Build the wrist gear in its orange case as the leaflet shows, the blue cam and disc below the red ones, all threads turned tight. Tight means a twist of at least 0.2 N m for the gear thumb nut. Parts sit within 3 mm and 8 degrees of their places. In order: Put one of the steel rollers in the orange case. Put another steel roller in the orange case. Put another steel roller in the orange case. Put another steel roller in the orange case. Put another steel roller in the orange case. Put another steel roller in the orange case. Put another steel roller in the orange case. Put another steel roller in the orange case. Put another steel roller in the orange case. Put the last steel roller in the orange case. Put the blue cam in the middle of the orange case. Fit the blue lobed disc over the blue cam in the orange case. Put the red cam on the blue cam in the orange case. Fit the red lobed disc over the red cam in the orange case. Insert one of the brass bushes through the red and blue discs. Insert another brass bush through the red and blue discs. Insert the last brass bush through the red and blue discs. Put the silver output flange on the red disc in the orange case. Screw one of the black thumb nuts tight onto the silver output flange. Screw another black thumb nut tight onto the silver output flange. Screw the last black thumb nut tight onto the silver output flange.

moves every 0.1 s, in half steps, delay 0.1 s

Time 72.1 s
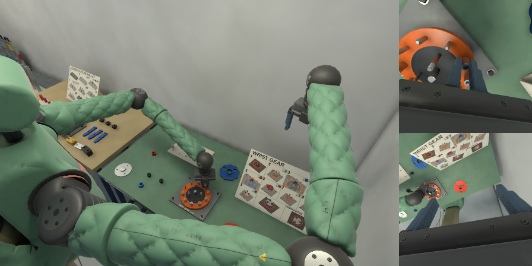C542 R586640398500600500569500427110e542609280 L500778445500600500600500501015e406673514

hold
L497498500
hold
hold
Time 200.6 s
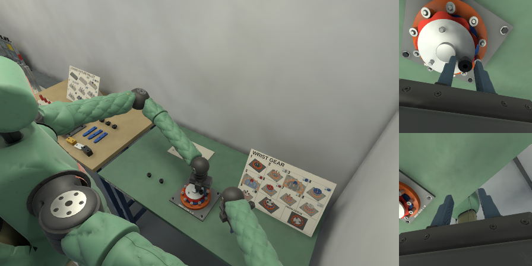C542 R525747370500600500541500409047e533642254 L494768428500600500597500475034e409672513

L496498502500384500500
L497498500500388500500
L498496499501386498500
L497498498501388498500
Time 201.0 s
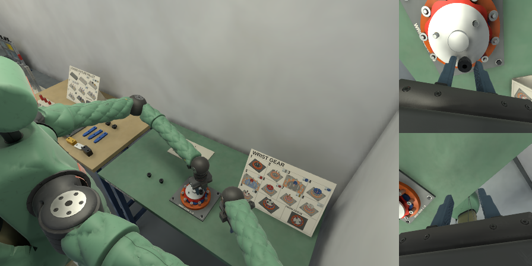C542 R525747371500600500541500409047e533642254 L494768429500600500584500555034e404682512

L497498498501386498500
L497498500500386500500
L497498500500384500500
L497498500500386500500
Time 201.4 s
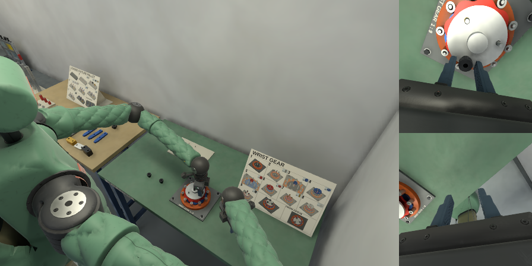C542 R525747370500600500541500409047e533642254 L494768428500600500516500599034e399692510

L496498499501388498500
L497498500501386498500e487550475
L497498500500384500500
L498496499500386500500
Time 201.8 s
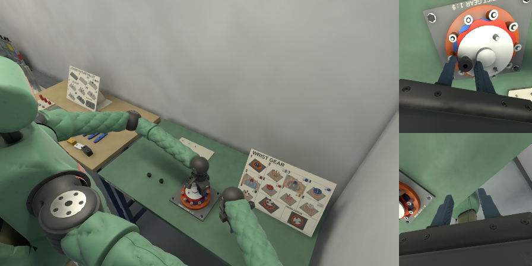C542 R525747371500600500541500409047e533642255 L494768429500600500438500578034e394703506

L497498498500388500500
L498498499501386498500
L497498500501384498500
L497498500500392500466
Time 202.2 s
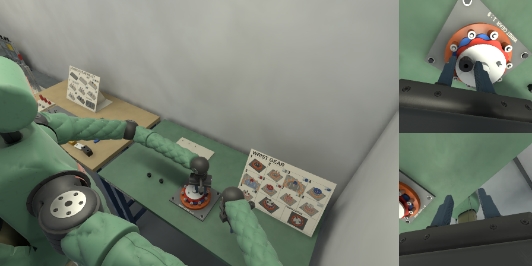C542 R525747371500600500541500409047e533642254 L494768429500600500400500507034e389715500

L497498500500428500500
L497498500502464501500
L497496500502488501500
hold
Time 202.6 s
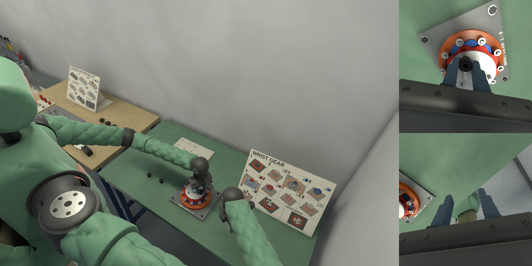C542 R525747371500600500541500409047e533642255 L494768429500600500407500463025e386724494

hold
hold
hold
L498496499500546500500
L498496499500592500500
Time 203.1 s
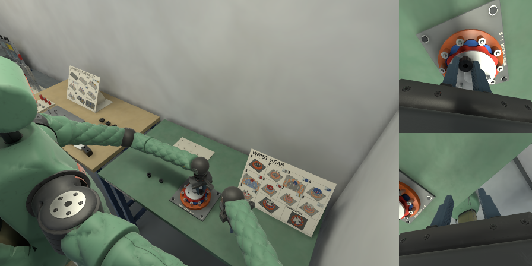C542 R525747371500600500541500409047e533642255 L494768429500600500406500465024e386724493

L498498499500614500500
L497498500500618500500
L497498500501618498500
L497498500501616498500
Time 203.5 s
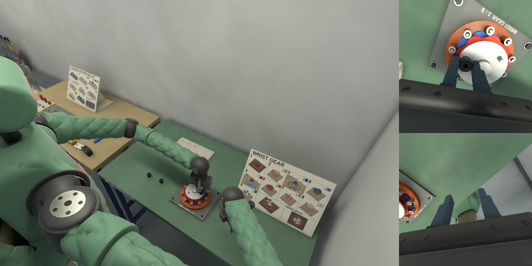C542 R525747371500600500541500409047e533642255 L494768428500600500410500543024e391713501

L497498500500616500500
L497498500500616500500
L497498500500616500500
L497498500500616500500
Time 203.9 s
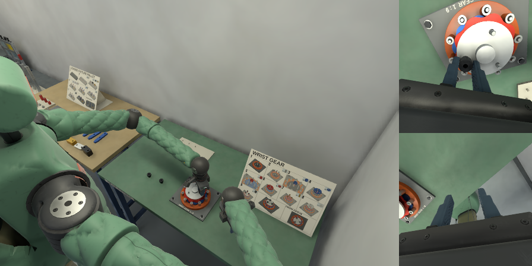C542 R525747371500600500541500409047e533642255 L494768428500600500471500596024e396701507

L497498500501616498500
L497498500500616500500
L497498500500614500500
L497498500500616500500
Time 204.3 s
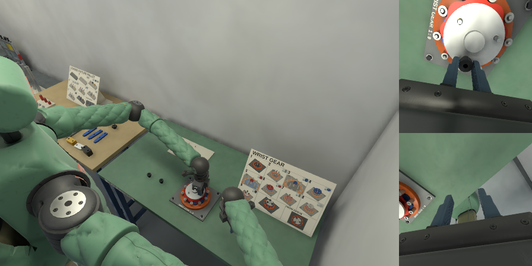C542 R525747371500600500541500409047e533642255 L494768428500600500551500586024e401690510

L497498500500616500500e532446504
L497498500500612500500
L497498500500614500500
L497498500501614498500
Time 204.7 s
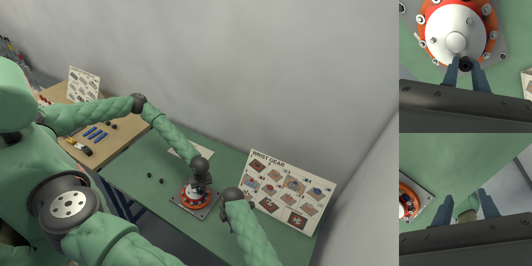C542 R525747371500600500541500409047e533642254 L494768428500600500598500520024e406679512

L498498503501614498500
L498498503500614500500
L499498502500614500500
L499498502500614500500
